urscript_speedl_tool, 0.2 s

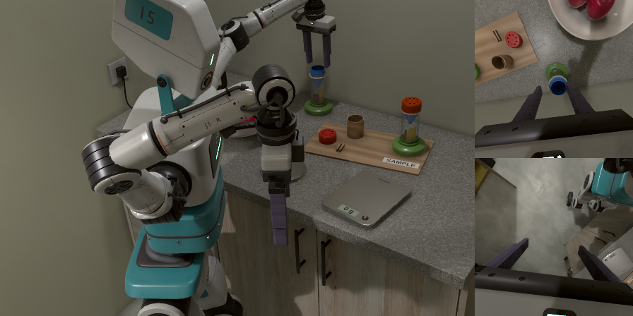R 16 692 867, 0 100 0, 9 0 100, 128. L 196 874 1916, 4 100 4, -76 0 65, 62. Base. Camera 1076, -5 54 84, 100 10 0

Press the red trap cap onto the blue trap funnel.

speedl(in_tool([0.000, 0.000, 0.000, 0.00, 0.00, 0.00]), a=5) # right
rq_move(0) # right
speedl(in_tool([0.162, -0.142, 0.006, -0.01, 0.01, -0.08]), a=5) # left
rq_move(92) # left
set_base([0.000, 0.000, 0.00])
